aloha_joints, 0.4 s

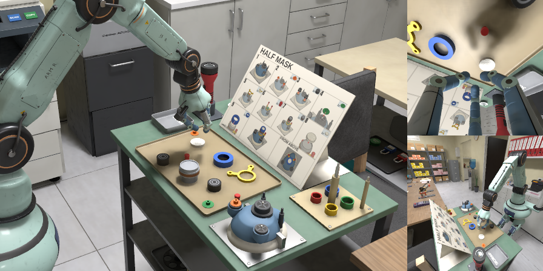R joints -9 27 99 -2 27 -79, 559 92 91, 31 5 -95, 0 100 6, 23, tips 0 -20 146, 17 10 147, -17 10 147. Torso joints 243. Base. Camera -190 -1086 896, 46 72 -52, 85 -52 3
[-0.157, 0.463, 1.734, -0.040, 0.466, -1.376, 0.16, 0.000, -0.020, 0.146, 0.017, 0.010, 0.147, -0.017, 0.010, 0.147, 0.243, 0.000, 0.000, 0.000]

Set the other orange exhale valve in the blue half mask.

[-0.274, 0.713, 1.292, -0.055, 0.897, -1.350, 0.17, 0.000, -0.021, 0.147, 0.017, 0.010, 0.147, -0.017, 0.010, 0.147, 0.243, 0.000, 0.000, 0.000]
